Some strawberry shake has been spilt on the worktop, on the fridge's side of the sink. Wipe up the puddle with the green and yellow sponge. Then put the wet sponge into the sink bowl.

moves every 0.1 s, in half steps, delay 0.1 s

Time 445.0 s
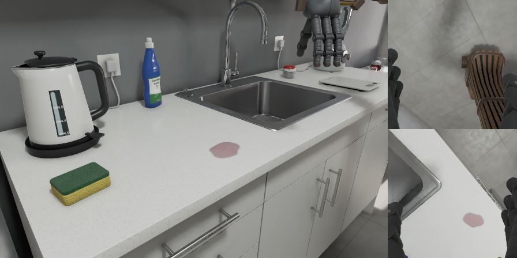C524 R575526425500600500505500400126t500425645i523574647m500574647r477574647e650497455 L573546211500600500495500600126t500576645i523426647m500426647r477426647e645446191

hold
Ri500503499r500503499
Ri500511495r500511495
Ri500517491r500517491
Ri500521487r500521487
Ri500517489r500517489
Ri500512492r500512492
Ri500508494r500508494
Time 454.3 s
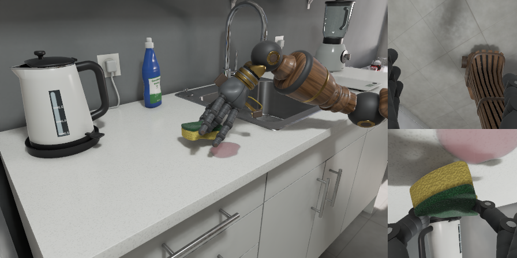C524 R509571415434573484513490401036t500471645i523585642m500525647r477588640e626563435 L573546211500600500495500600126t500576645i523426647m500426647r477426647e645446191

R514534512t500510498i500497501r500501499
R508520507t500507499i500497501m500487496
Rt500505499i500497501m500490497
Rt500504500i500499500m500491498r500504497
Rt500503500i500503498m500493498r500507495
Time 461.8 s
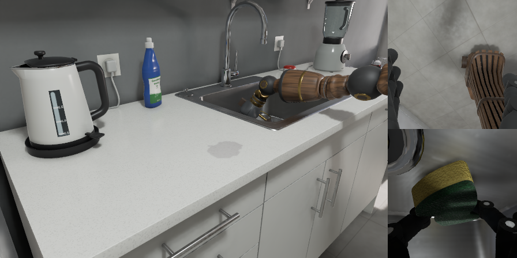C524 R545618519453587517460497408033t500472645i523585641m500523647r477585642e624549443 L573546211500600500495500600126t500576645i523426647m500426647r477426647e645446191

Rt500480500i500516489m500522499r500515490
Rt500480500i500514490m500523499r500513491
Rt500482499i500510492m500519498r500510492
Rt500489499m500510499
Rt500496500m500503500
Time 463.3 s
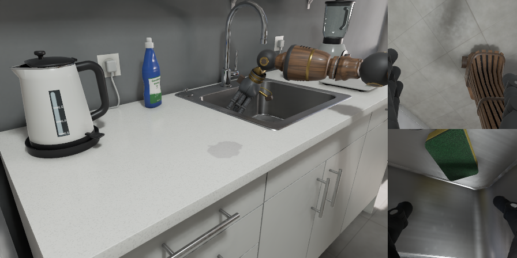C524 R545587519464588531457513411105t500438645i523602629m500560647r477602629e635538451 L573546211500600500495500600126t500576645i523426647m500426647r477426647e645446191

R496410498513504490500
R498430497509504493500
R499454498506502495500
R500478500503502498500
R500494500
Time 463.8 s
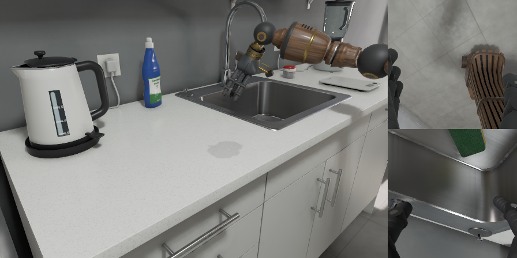C524 R544568518472587540456525414105t500438645i523602629m500560647r477602629e632535451 L573546210500600500495500600126t500576645i523426647m500426647r477426647e645446191

hold
hold
hold
hold
hold
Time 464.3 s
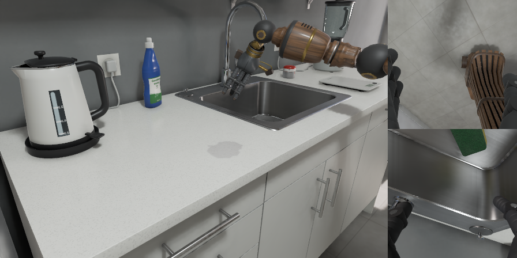C524 R544568518472587540455525414105t500438645i523602629m500560647r477602629e632535451 L573546211500600500495500600126t500576645i523426647m500426647r477426647e645446191

hold
hold
hold
hold
hold
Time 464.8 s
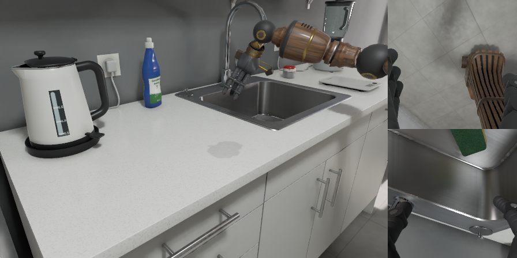C524 R544568518472587540455525414105t500438645i523602629m500560647r477602629e632535451 L573546211500600500495500600126t500576645i523426647m500426647r477426647e645446191

hold
hold
hold
hold
hold
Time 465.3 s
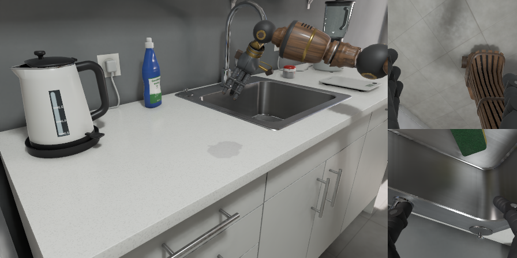C524 R544568518472587540455525414105t500438645i523602629m500560647r477602629e632535451 L573546211500600500495500600126t500576645i523426647m500426647r477426647e645446191

done
